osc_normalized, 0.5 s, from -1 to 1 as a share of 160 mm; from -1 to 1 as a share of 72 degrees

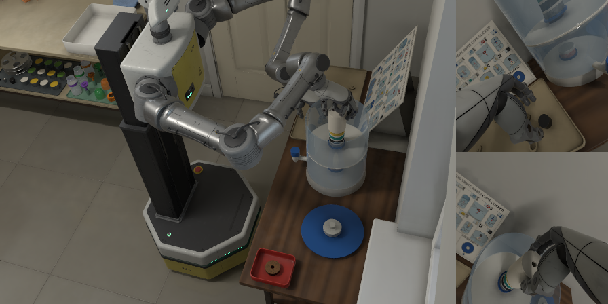R 658 -42 1081, 2 0 -100, 100 0 2, 52, tips 13 14 134, 25 82 136, 7 83 136, -11 46 61. L 523 138 840, 0 0 -100, -100 0 0, 56, tips 13 -15 134, 26 -86 135, 7 -87 136, -11 -43 71. Base. Camera 866 -1249 2382, -30 57 -76, 94 32 -13

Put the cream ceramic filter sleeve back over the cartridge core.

[-0.002, 0.001, -0.061, 0.000, 0.000, 0.000, 0.28, 0.000, 0.001, 0.006, 0.000, 0.000, 0.000, 0.000, 0.000, 0.000, 0.000, 0.000, 0.000, 0.000, 0.000, 0.000, 0.000, 0.000, 0.000, -0.08, 0.000, 0.000, 0.000, 0.000, 0.000, 0.000, 0.000, 0.000, 0.000, 0.000, 0.000, 0.000, 0.000, 0.000, 0.000]
